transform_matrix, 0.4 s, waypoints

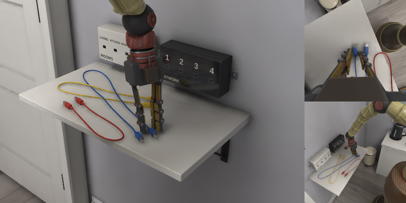R 615 -71 24, -5 -18 -98, -96 29 0, 28. Camera -1 -715 582, 61 63 -48, 72 -70 0
matrix: -0.288 -0.956 -0.053 0.615 -0.938 0.292 -0.184 -0.071 0.191 -0.003 -0.982 0.024; gripper: 0.028

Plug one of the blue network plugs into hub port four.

matrix: -0.286 -0.956 -0.062 0.614 -0.938 0.292 -0.184 -0.071 0.194 0.005 -0.981 0.022; gripper: 0.000
